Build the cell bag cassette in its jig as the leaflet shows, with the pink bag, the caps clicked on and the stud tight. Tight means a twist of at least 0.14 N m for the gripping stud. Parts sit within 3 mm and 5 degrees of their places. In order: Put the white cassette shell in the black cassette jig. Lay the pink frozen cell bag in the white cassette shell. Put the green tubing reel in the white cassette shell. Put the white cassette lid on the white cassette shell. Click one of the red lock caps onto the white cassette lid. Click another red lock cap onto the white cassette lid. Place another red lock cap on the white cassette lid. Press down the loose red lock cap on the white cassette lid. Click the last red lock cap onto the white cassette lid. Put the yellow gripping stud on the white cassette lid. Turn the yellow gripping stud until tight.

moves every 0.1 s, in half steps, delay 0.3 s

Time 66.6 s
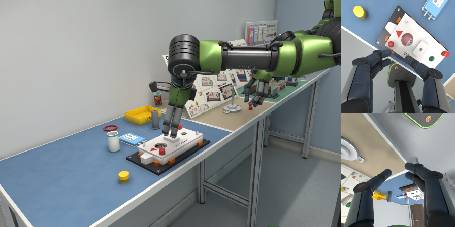C519 R573570483466594496526505404028t500477645i512522647m488523646e667498514 L497566416475596512527495596029t500523645i512477646m488478647e593508386

L536474507495556544500
L528480504495544536500
L517486503497528523500
L511492502497518515500
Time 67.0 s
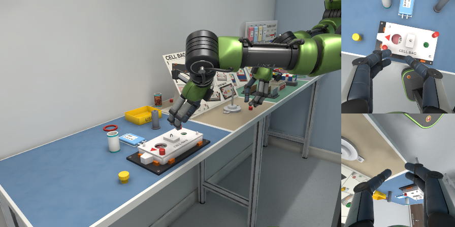C519 R573570483466594496526505404028t500477645i512522647m488523646e667498514 L504561418458587526563507578029t500523645i512477646m488478647e602508386

L506494501
L506498501499506504500
L504498499
hold
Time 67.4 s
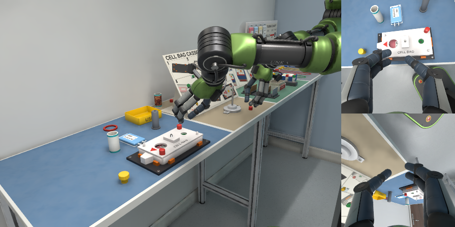C519 R573570483466594496526505404028t500477645i512522647m488523646e667498514 L507558419450580534575520564029t500523645i512477646m488478647e608508385

hold
hold
B501501497
B505506487
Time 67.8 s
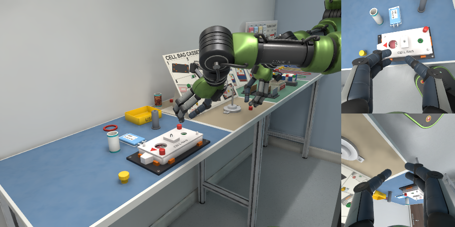C519 R573570483466594496526505404028t500477645i512522647m488523646e667498514 L508557419449579535576522561029t500523645i512477646m488478647e609508385

B511512473
B518519459
B524524447
B528529437
R493500497500500500500 B531531430
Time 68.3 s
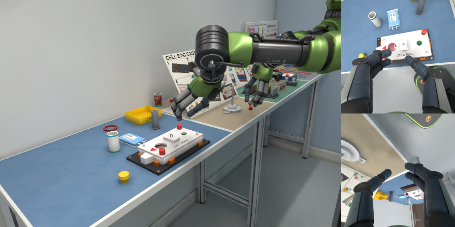C519 R573570484465594497523505403028t500477645i512522647m488523646e667498512 L505557422450579536578522559029t500523645i512477646m488478647e604508385

B534533425
B535534423
B534533424
B532531428
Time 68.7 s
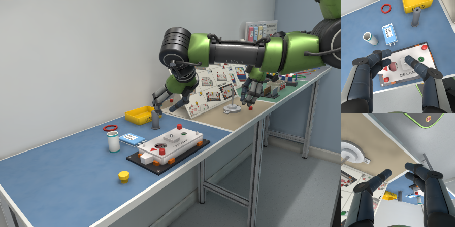C519 R568570486466594503505505400028t500477645i512522647m488523646e666498498 L490557437458579545587522544029t500523645i512477646m488478647e582508384

B529529435
B524525445
R504500499 B519520456
B513514469
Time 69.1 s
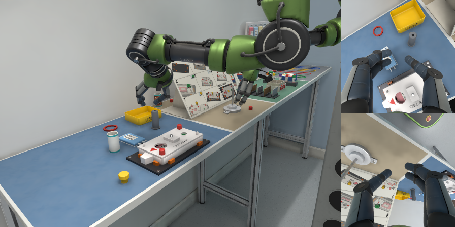C519 R563570491467594510484505401028t500477645i512522647m488523646e662498481 L477557460469579553595522524029t500523645i512477646m488478647e555508388

B507507484
B502504492
B501508486
B503517472
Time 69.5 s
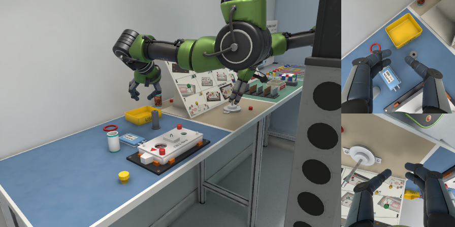C519 R560570495469594515470505405028t500477645i512522647m488523646e657498471 L470558476476579556597521511029t500523645i512477646m488478647e539508393

B506526458
B507534446
B509541436
B510545429
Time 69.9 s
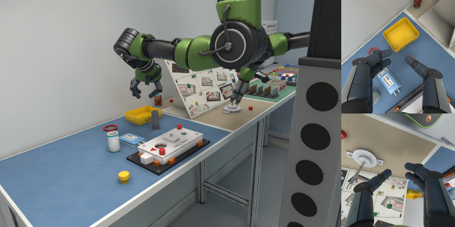C519 R562570494469594516466505406028t500477645i512522647m488523646e656498466 L472557480478579557597522506029t500523645i512477646m488478647e534508394

B512547425
B512547423
B511546424
B510543429
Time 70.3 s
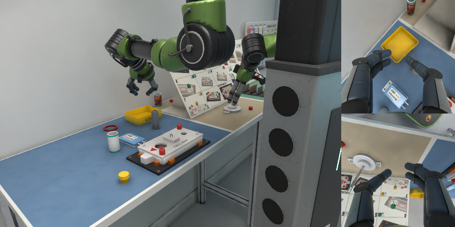C519 R559570490473594521450505414028t500477645i512522647m488523646e648498446 L467557492489579561597522489029t500523645i512477646m488478647e515508397

B509539437
B508533446
B506525458
B503517472
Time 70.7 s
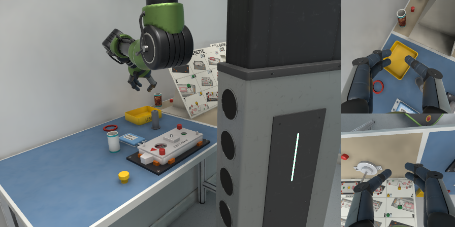C519 R557570486478594527432505427028t500477645i512522647m488523646e634498423 L468557507503579561592522468029t500523645i512477646m488478647e493508404

B501508487
hold
hold
hold
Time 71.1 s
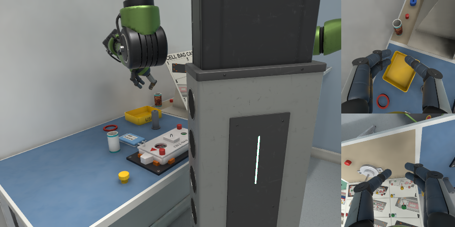C519 R554570484482594529423505436028t500477645i512522647m488523646e623498412 L469558517511579560588521457029t500523645i512477646m488478647e482508411

hold
hold
hold
hold
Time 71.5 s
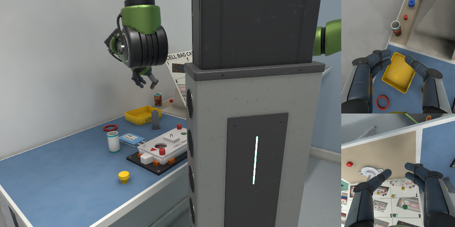C519 R556570484481594530423505436028t500477645i512522647m488523646e623498412 L471557517511579560587522456029t500523645i512477646m488478647e481508411

hold
hold
hold
L507506525502500500500
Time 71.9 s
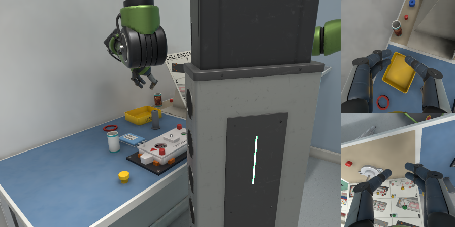C519 R555570484482594530423505436028t500477645i512522647m488523646e623498412 L470557517511579560587522456029t500523645i512477646m488478647e481508411

L515516554504500499500
L526524584505500497500
L534528603507500496500
L542528612507498496500
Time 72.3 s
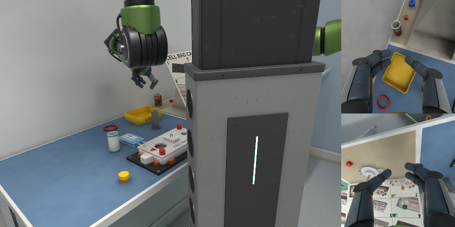C519 R555570484482594530423505436028t500477645i512522647m488523646e623498412 L470557518511579561587522456029t500523645i512477646m488478647e481508412

L548528612
L553526607506498499500
L556524599
L555526588502500502500
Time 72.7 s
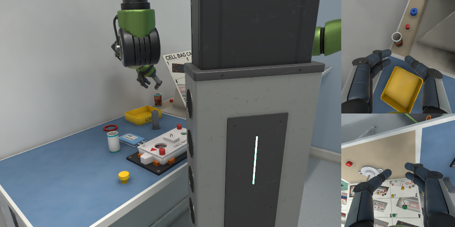C519 R555570484482594530423505436028t500477645i512522647m488523646e623498412 L475562533512577563588522457029t500523645i512477646m488478647e477508423

L553528579
L551534565498500502500
L544540552496502501500
L537544539494502501500
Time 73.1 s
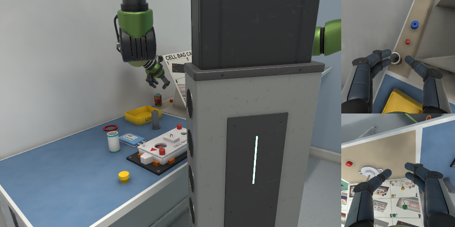C519 R555570484482594529423505436028t500477645i512522647m488523646e623498412 L483566550511575565588523458029t500523645i512477646m488478647e475507437

L531546530494504501500
L525544519
L519540514496502501500
L512530508
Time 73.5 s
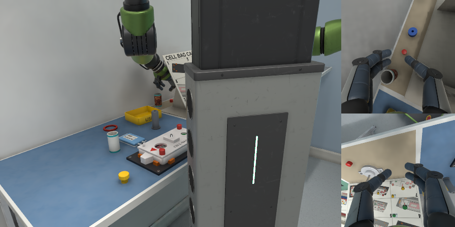C519 R555570484482594530423505436028t500477645i512522647m488523646e623498412 L491573560511577563588523457029t500523645i512477646m488478647e475505449

L507520505498502498500
L502512502
L502506500
hold
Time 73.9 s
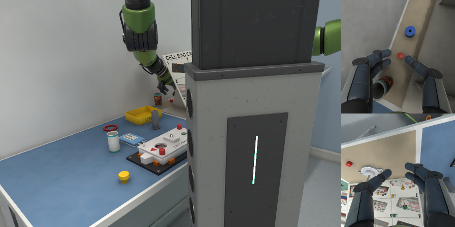C519 R555570484482594529423505436028t500477645i512522647m488523646e623498412 L494580563511578561587522456029t500523645i512477646m488478647e476502456

hold
L500500498
hold
hold
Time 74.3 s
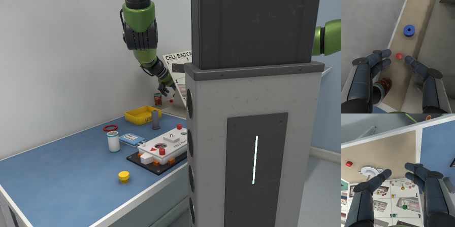C519 R555570484482594529423505436028t500477645i512522647m488523646e623498412 L495582564512579561587521455029t500523645i512477646m488478647e476501458

hold
L500500500
L502504502498500500500
L503508504
L503512504498500502500
L503512505
L503512504
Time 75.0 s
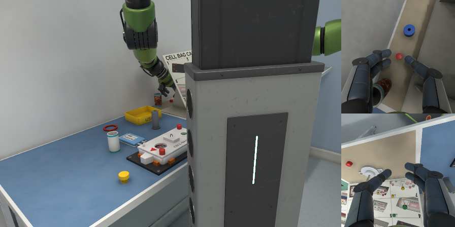C519 R555570484482594529423505436028t500477645i512522647m488523646e623498412 L495582564512579560587521455029t500523645i512477646m488478647e476501458

L503512505
L501512506
L501512506
L501512506
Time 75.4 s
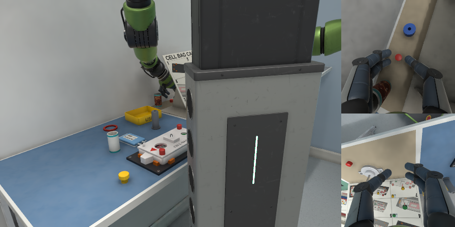C519 R555570484482594529423505436028t500477645i512522647m488523646e623498412 L495585565511579560587522455029t500523645i512477646m488478647e476500461

L503512504
L503510504
L503510504
L502508502
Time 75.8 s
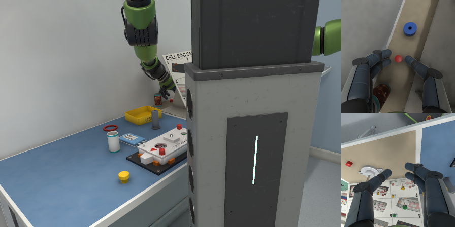C519 R555570484482594529423505436028t500477645i512522647m488523646e623498412 L495587566511579560587522455029t500523645i512477646m488478647e476499464

L500504502
hold
Lt500501500
hold
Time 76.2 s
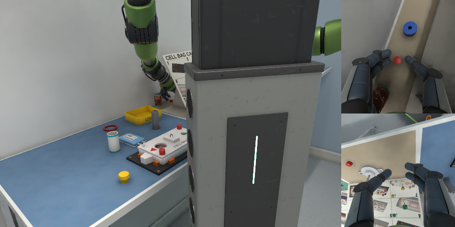C519 R555570484482594529423505436028t500477645i512522647m488523646e623498412 L496589567511579560587522455028t500523645i512477646m488478647e476497466

hold
L500500498m500504501
Lt500495502
Lm500504501
Lm500505500
Lm500506500
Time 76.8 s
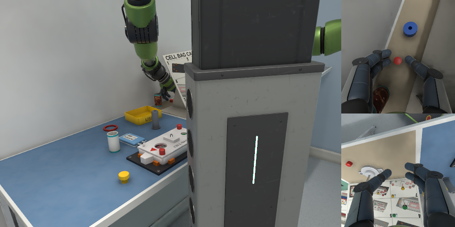C519 R555570484482594529423505436028t500477645i512522647m488523646e623498412 L496589567511579560587522455029t500523645i512477646m488478647e476497467

Lt500499500m500506499
Lm500507499
hold
hold
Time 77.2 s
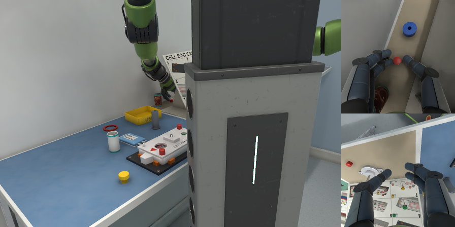C519 R555570484482594530423505436028t500477645i512522647m488523646e623498412 L496588567512579560587521455022t500519647i512477646m488484648e476497467

Lm500504499
Lm500506499
Lm500507498
L500500498m500507498
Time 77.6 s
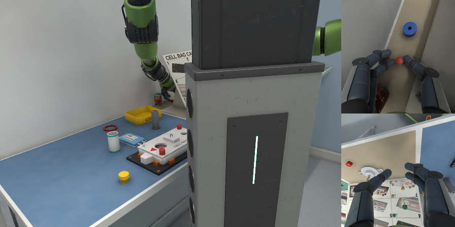C519 R555570484482594530423505436028t500477645i512522647m488523646e623498412 L496588567512579560587521455020t500520647i512477646m488489647e476497467

hold
hold
hold
L500500498t500493498m500509496
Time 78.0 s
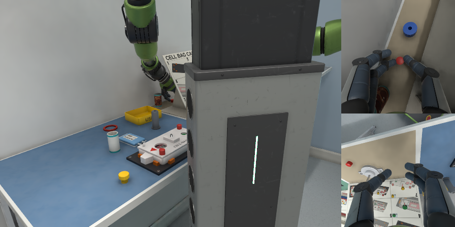C519 R555570484482594530423505436028t500477645i512522647m488523646e623498412 L496588567512579560587521455019t500520647i512477646m488491647e476497467

Lt500492497m500510496
Lt500494497
Lt500496497
Lt500497497
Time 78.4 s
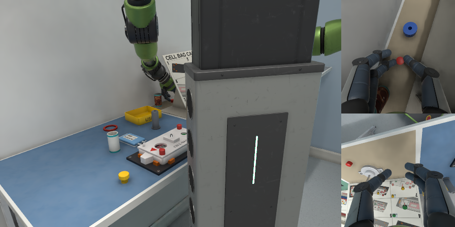C519 R555570484482594529423505436028t500477645i512522647m488523646e623498412 L496588567512579560587522455019t500520647i512477646m488491647e476497467

hold
Lt500495497
Lt500493498
hold
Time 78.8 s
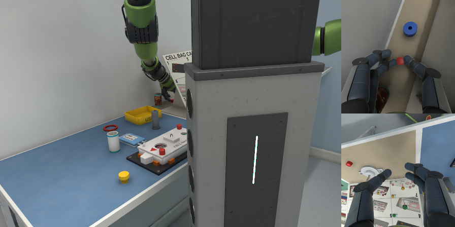C519 R555570484482594529423505436028t500477645i512522647m488523646e623498412 L496589567511579560587522455019t500520645i512477646m488492647e476497467

hold
L499488494
L496478489502500498500
L492466483
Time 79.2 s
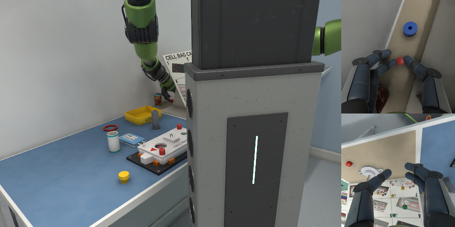C519 R555570484482594529423505436028t500477645i512522647m488523646e623498412 L496589567511579560587522455019t500520645i512477646m488492647e476497467

L491460477
L489452478502498500500
L485448477504498499500
L479444476506496499500
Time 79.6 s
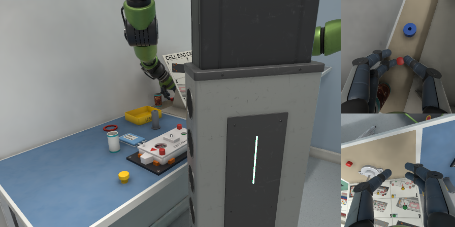C519 R555570484482594529423505436028t500477645i512522647m488523646e623498412 L495585566512579560587521455019t500520645i512477646m488492647e476499463

L474440473506496499500
L466440464506496499500
L459442453506498499500
L450450437506498499500
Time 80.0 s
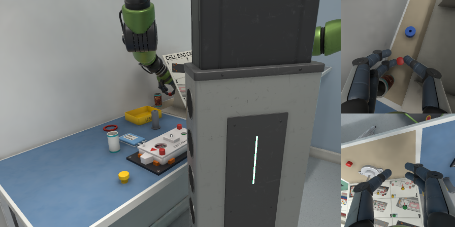C519 R555570484482594529423505436028t500477645i512522647m488523646e623498412 L493577562512578562587522456019t500520645i512477646m488492647e475503454

L445456424505500497500
L442464408
L442468398500502498500
L444472389496502501500
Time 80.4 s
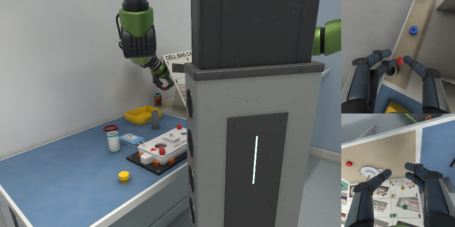C519 R555570484482594529423505436028t500477645i512522647m488523646e623498412 L486568554511576564588522458019t500520645i512477646m488492647e475506443

L450472388495500503500
L458472397495500503500
L469476411495500503500
L481482439
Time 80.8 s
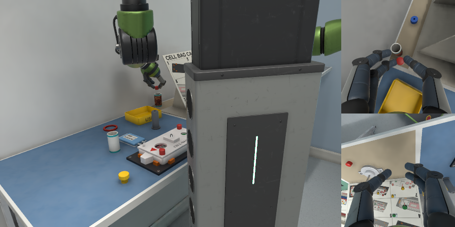C519 R555570484482594529423505436028t500477645i512522647m488523646e623498412 L477563538513576564588521458019t500520645i512477646m488492647e475508428

hold
hold
hold
hold
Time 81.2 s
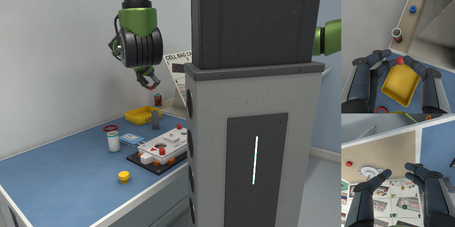C519 R555570484482594530423505436028t500477645i512522647m488523646e623498412 L472559525511577562588522457019t500520645i512477646m488492647e479508417

L500500498
B499499501
B493498509
B482495524
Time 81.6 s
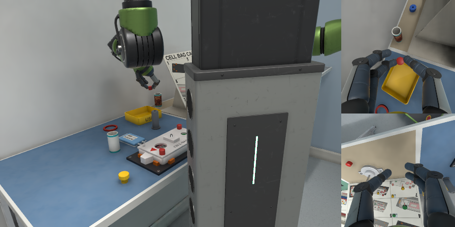C519 R555570484482594529423505436028t500477645i512522647m488523646e623498412 L472559524511578562588522457019t500520645i512477646m488492647e479508416

B470491541
B460487555
B453485564
B450484569
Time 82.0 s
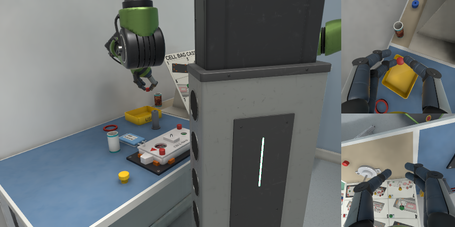C519 R553570481480594528426505433028t500477645i512522647m488523646e624498411 L468560518509578562589521461019t500520645i512477646m488492647e480508411

B451484568
B456485561
B465488549
B476492534
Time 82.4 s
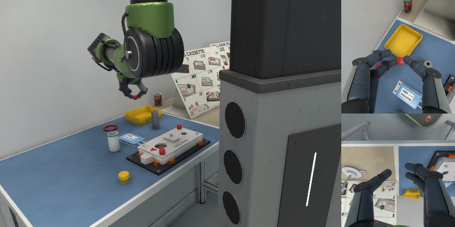C519 R549569463475594525440505420028t500477645i512522647m488523646e631498410 L459559483497577563595522478019t500520645i512477646m488492647e489508384

B488497518
B492500512
B485502520
B471502537
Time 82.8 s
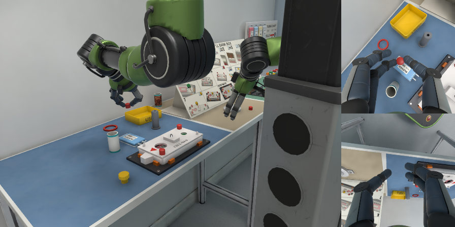C519 R549569452472594521451505413028t500477645i512522647m488523646e636498409 L457559460488577562597522491019t500520645i512477646m488492647e500508363

B460502553
B451502564
B447502569
B448502568
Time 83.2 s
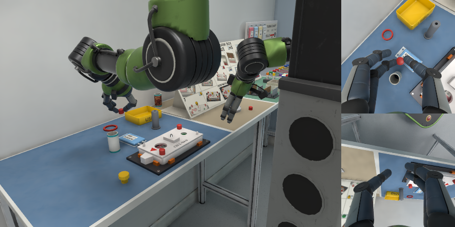C519 R544570447471594518457504410028t500477645i512522647m488523646e637498409 L452560448484578560598521498019t500520645i512477646m488492647e504508354

L497502507 B453502562
B462502551
B473501537
B487501519
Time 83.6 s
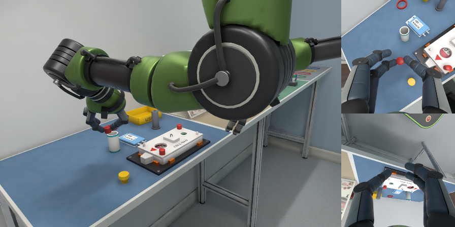C519 R542569421468594513476506403028t500477645i512522647m488523646e639498405 L451559404472577557596522517019t500520645i512477646m488492647e519508325

hold
hold
hold
hold
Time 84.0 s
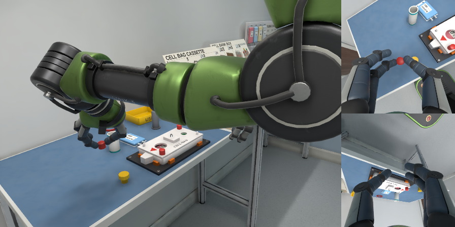C519 R542569411466594510485505401028t500477645i512522647m488523646e640498403 L453559386467577554594522526019t500520645i512477646m488492647e529508311

hold
hold
hold
hold
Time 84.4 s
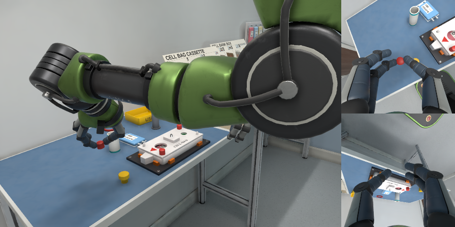C519 R540570413467594510485505401028t500477645i512522647m488523646e639498403 L452559388468578554594522526019t500520645i512477646m488492647e529508311

hold
hold
hold
hold
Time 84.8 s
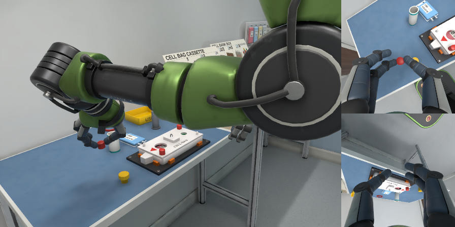C519 R541570412467594510485505401028t500477645i512522647m488523646e640498403 L452559387467578554594522526019t500520645i512477646m488492647e529508311

hold
hold
R510500529502504498500 L514506519497484495500
R519502561503508493500 L525512542492466491500
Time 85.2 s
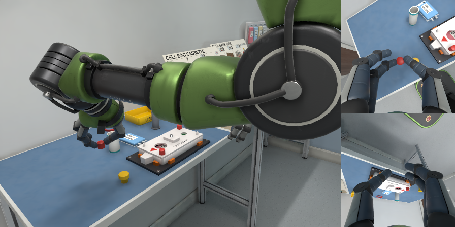C519 R541570412467594510485505401028t500477645i512522647m488523646e640498403 L452559387467578554594522526019t500520645i512477646m488492647e529508311

R530504596504512491500 L540520565489446488500
R537504617506514489500 L548524580487432488500
R541504628508514488500 L555526586490426490500
R543504634508516488500 L556526590493422495500
